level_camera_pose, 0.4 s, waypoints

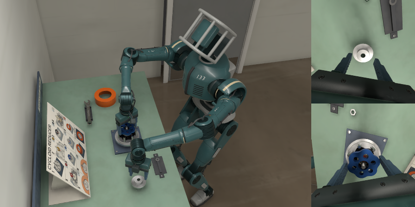R -116 1300 1191, 0 100 0, -78 0 -63, 89. L -47 1327 917, 1 100 0, 96 -1 -29, 62. Base. Camera 1408, 2 68 73, 100 -3 0
R471825548500600500422500437089 L488832479501600500596499471062 B500500500

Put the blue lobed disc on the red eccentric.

R471827548500600500422499437079
